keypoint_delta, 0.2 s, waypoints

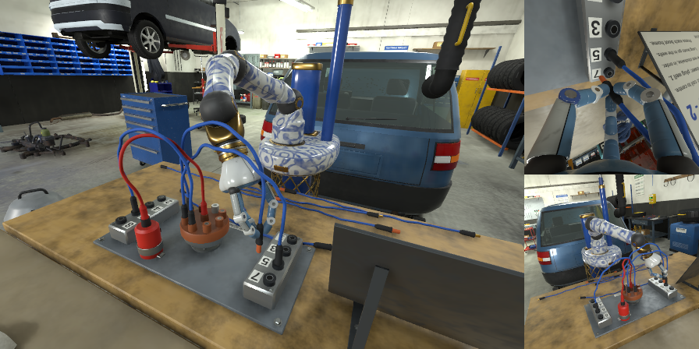R 1 286 387, 34 86 -38, 52 -51 -69, 9, tips 0 -12 145, 12 5 146, -11 5 145. Base. Camera 432, 1 39 92, 100 -3 0

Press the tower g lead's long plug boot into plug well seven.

R513511482503494491494503503t500506497i481494488m516494491 B500500500
